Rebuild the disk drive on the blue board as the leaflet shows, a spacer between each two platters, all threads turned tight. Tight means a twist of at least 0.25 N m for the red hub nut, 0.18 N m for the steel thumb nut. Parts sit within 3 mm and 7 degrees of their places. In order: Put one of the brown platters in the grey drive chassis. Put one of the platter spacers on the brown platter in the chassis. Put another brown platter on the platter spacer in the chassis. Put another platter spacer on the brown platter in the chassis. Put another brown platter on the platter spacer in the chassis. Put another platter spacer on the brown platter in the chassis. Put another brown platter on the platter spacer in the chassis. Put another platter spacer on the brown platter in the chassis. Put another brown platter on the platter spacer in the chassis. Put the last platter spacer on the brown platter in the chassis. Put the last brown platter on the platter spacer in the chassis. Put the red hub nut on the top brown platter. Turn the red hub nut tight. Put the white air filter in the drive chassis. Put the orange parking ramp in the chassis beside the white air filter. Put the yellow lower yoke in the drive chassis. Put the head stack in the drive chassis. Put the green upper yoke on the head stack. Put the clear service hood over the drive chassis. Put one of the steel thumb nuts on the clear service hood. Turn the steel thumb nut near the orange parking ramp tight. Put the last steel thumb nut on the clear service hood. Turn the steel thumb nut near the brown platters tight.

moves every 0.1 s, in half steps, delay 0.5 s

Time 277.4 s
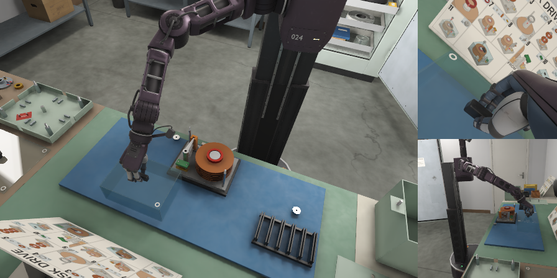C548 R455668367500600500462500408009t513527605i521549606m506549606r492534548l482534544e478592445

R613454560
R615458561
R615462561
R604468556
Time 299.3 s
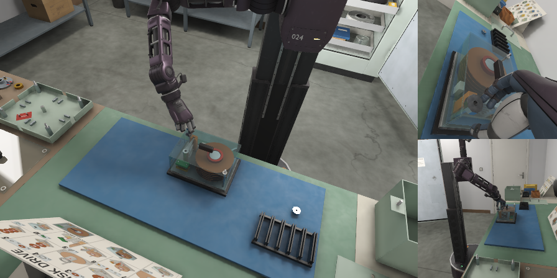C548 R486666413501600501565501424031t513518605i520561606m505561605r491534555l482533550e468582481

R453502445
R491502445
R534500479t499499500
R566498525
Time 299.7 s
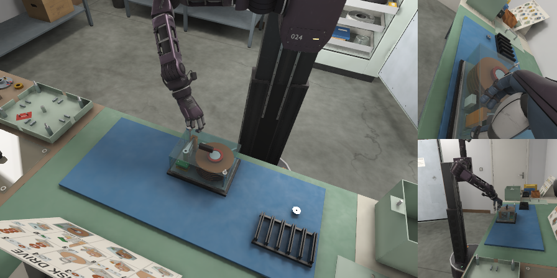C548 R493666420500600501565501424031t512516605i520560606m505560605r491534555l482533550e468581487

R562496543
R539496530t507504501
Rt506508500
R504500497t502503500
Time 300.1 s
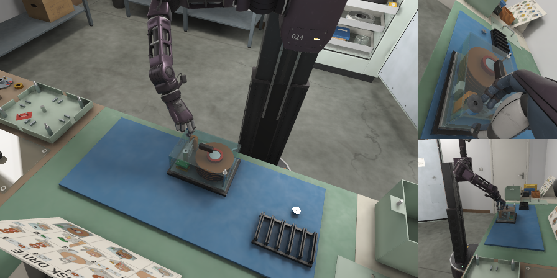C548 R486666414501600501565501424030t513519604i520562606m505561605r491534555l482533550e468582481

hold
R492500512t499499500
R479498530
R459498516
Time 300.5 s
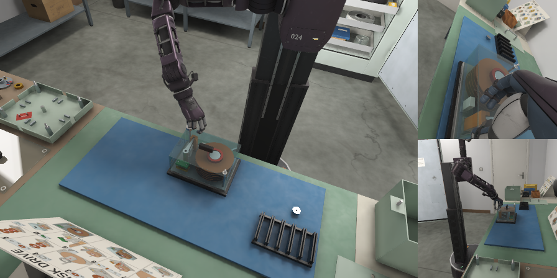C548 R495666418500600501565501424032t511516604i520560606m505560605r491534555l482533550e468582485

R440500476
R455500445
R490502442
R534502479
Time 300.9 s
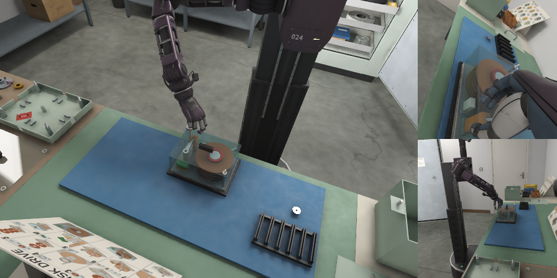C548 R495666418500600501565501424029t513519604i520560606m505560605r491534555l482533550e468582485

R566498525
R552496554
R515496556t507504500
R470498521t505505500
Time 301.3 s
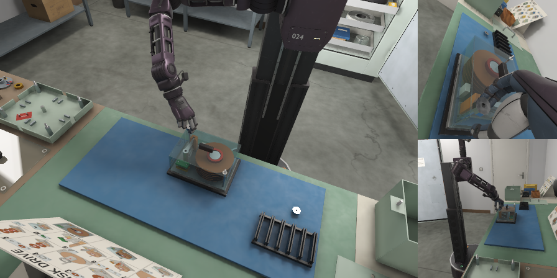C548 R486666416500600501565500424032t512518604i521564606m506562606r491534555l482533550e468582484

R440500473t501502500
R453500445
R490502442
R534502479
